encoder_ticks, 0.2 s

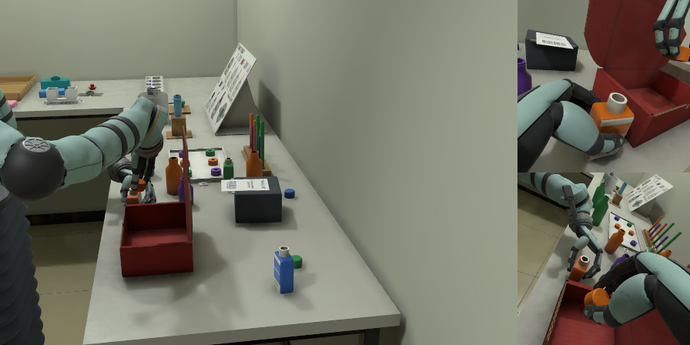R joints 61 45 -56 100 111 -70 10, 439 -39 921, -27 9 -96, 33 94 0, 20, tips 13 22 105, 18 54 105, 4 55 105. L joints 9 25 -20 103 84 -51 32, 421 68 824, -15 -85 -50, -98 17 0, 23, tips 13 -21 105, 18 -57 105, 3 -57 105. Torso joints 262. Base. Camera 500 -1278 1383, 15 93 -34, 99 -16 0
2743,2563,1406,3180,3311,1254,2157,20,13,22,105,18,54,105,4,55,105,2146,2328,1823,3216,3003,1469,2410,23,13,-21,105,18,-57,105,3,-57,105,262,0,0,2048

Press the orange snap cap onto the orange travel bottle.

2769,2529,1390,3181,3284,1261,2203,5,14,34,102,17,48,103,4,49,103,2146,2328,1824,3216,3004,1469,2409,9,14,-33,102,18,-48,103,3,-54,103,262,0,0,2048
